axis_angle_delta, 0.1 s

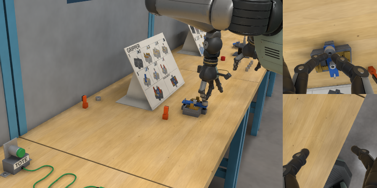R 502 -248 144, 35 -18 -92, -44 -90 0, 89, tips 0 -54 146, 23 103 129, 0 53 147, -23 102 129. L 402 75 79, 1 2 -100, -37 93 1, 5, tips 0 12 145, 23 -101 131, 0 -11 147, -23 -103 129. Base. Camera -632 969 619, 81 -45 -37, -47 -88 4

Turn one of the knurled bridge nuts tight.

right position: 0.0 0.0 0.0; gripper: 8.9; thumb: 0.0 0.0 0.0; index: 0.0 -0.1 0.0; middle: 0.0 0.0 0.0; ring: 0.0 0.0 0.0
left position: 0.1 0.1 -0.1; rotation: -0.01 -0.03 1.00 29.0; gripper: 0.6; thumb: 0.0 0.0 0.0; index: 0.0 -0.3 -0.3; middle: 0.0 0.0 0.0; ring: 0.0 0.0 0.0
base: 0.0 0.0 0.0
